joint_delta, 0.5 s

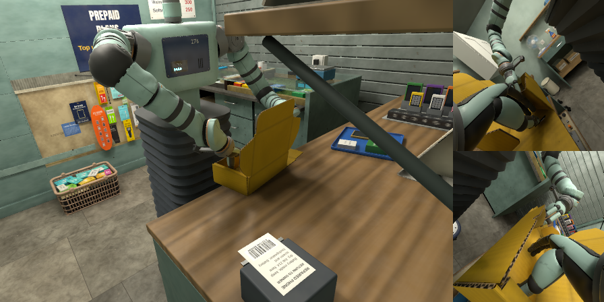R joints 84 41 -116 103 41 -9 22, 396 -37 874, 25 5 -97, -10 100 2, 71, tips 9 -4 104, 15 80 105, 4 79 105. L joints 8 33 -25 107 102 -68 -43, 345 95 882, 7 -40 -91, -14 90 -41, 8, tips 13 -29 105, 17 -49 105, 3 -50 106. Torso joints 336. Base. Camera 955 -521 1311, -72 55 -43, 63 78 -6

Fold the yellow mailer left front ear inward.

R492493496484495512494485t503506501i502497501m500500500 L512498499525482493547501t500500500i501499501m501500499 B500500500
